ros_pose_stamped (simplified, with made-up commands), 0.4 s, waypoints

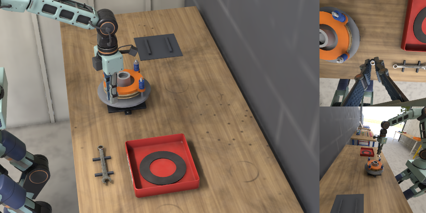R 470 -149 139, 1 0 -100, 31 -95 0, 12. Base. Camera 363 -1563 1231, 14 76 -63, 98 -19 -1
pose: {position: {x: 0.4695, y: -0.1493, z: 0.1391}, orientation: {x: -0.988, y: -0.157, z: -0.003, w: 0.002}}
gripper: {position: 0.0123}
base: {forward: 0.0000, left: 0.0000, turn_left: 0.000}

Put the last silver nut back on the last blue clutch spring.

pose: {position: {x: 0.5047, y: -0.1256, z: 0.1791}, orientation: {x: -0.862, y: -0.508, z: 0.001, w: 0.004}}
gripper: {position: 0.0027}
base: {forward: -0.0004, left: 0.0005, turn_left: 0.000}
